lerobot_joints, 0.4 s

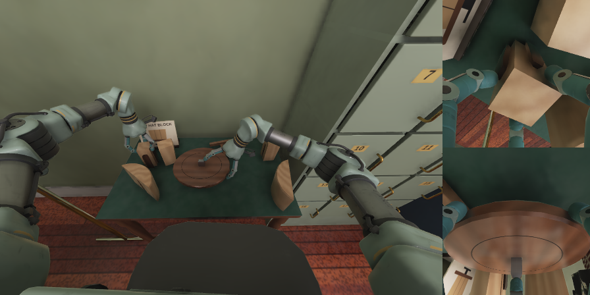R joints 69 20 -75 84 -120 84 60, 537 18 78, -2 46 -89, -89 40 22, 128, tips 0 -67 148, 59 36 148, -69 40 147. L joints 89 45 -98 63 -117 98 -117, 597 394 115, 0 0 -100, -26 -96 0, 59, tips 0 43 147, 27 -16 147, -33 -19 147. Torso joints 360. Base. Camera 109 3 616, 70 3 -71, 4 -100 0
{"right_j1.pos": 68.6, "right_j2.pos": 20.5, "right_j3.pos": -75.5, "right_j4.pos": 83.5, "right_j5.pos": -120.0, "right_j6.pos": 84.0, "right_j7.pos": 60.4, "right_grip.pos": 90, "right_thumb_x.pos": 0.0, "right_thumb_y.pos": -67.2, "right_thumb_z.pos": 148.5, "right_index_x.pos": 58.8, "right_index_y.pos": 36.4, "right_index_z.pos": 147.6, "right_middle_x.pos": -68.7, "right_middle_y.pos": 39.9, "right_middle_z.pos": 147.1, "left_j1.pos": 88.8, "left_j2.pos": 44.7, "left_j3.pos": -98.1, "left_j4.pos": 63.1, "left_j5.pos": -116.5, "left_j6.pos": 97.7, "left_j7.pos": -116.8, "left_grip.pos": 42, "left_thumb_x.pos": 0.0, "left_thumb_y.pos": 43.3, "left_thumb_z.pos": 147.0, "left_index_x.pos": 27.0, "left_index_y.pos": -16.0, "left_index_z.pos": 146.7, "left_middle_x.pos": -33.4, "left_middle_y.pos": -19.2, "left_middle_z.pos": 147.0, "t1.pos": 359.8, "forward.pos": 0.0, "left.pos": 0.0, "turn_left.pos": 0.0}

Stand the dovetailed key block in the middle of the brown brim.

{"right_j1.pos": 68.3, "right_j2.pos": 20.2, "right_j3.pos": -75.3, "right_j4.pos": 83.5, "right_j5.pos": -119.7, "right_j6.pos": 83.8, "right_j7.pos": 60.5, "right_grip.pos": 79, "right_thumb_x.pos": 0.0, "right_thumb_y.pos": -55.9, "right_thumb_z.pos": 149.1, "right_index_x.pos": 45.2, "right_index_y.pos": 30.3, "right_index_z.pos": 149.5, "right_middle_x.pos": -69.2, "right_middle_y.pos": 40.0, "right_middle_z.pos": 147.0, "left_j1.pos": 88.7, "left_j2.pos": 44.8, "left_j3.pos": -98.1, "left_j4.pos": 63.1, "left_j5.pos": -116.5, "left_j6.pos": 97.7, "left_j7.pos": -116.8, "left_grip.pos": 38, "left_thumb_x.pos": 0.0, "left_thumb_y.pos": 43.0, "left_thumb_z.pos": 147.0, "left_index_x.pos": 21.0, "left_index_y.pos": -12.0, "left_index_z.pos": 146.7, "left_middle_x.pos": -33.5, "left_middle_y.pos": -18.8, "left_middle_z.pos": 146.9, "t1.pos": 359.8, "forward.pos": 0.1, "left.pos": 0.0, "turn_left.pos": 0.0}
